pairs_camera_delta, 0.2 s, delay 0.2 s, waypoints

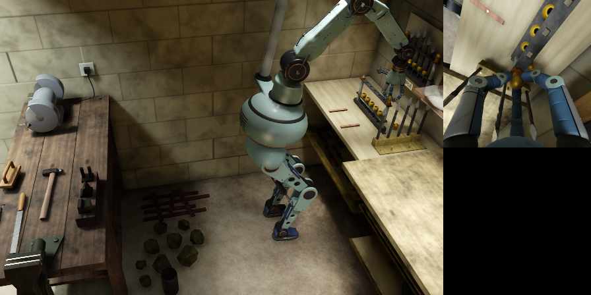R 830 -245 2037, 0 79 62, 97 -15 19, 20, tips 0 -18 146, 15 9 145, -17 9 146. Base. Camera 1963, 0 -79 -62

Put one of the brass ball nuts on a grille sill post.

position x=+0 y=-1 z=-1 rotation rx=+0.0 ry=-0.1 rz=-0.1 grip=+2 thumb thumb_x=+0 thumb_y=-2 thumb_z=+0 index index_x=+2 index_y=+1 index_z=+0 middle middle_x=-2 middle_y=+1 middle_z=+0 | base forward=+0 left=+0 turn_left=+0.0
